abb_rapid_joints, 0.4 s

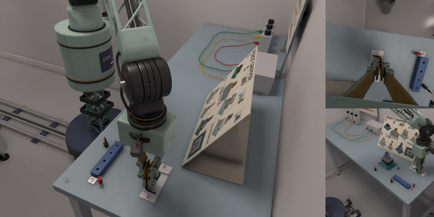R joints 43 58 74 1 48 -134, 725 -648 27, 0 1 -100, -100 -1 0, 3. Torso joints 159. Camera 928 -1038 629, -31 73 -61, 91 41 2
MoveAbsJ [43.2,57.7,74.3,0.9,48.4,-134.1], vmax, fine, tool0;
g_MoveTo 3.0;
Set_torso [158.9];

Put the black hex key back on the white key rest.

g_MoveTo 17.0;
